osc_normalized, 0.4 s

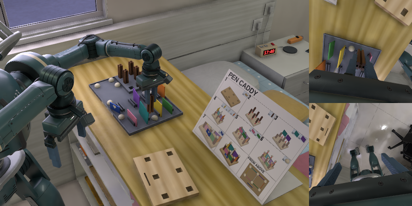R 351 -28 332, 0 0 -100, 0 -100 0, 110. L 372 482 141, 0 -1 -100, -54 -84 1, 20. Base. Camera 799 -563 980, -29 74 -60, 93 37 1

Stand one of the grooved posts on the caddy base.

[0.000, 0.000, 0.000, 0.000, 0.000, 0.000, -1.00, 0.125, -0.157, 0.024, 0.000, -0.001, -0.090, 1.00, 0.000, 0.000, 0.000]
